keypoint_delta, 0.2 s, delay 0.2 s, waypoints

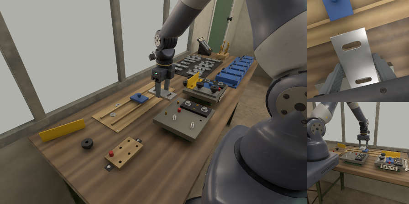R 47 344 620, -1 100 0, 59 0 81, 58. Base. Camera 438, 1 54 84, 100 -2 0

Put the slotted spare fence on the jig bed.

R552480369507501507496501491 B500500500
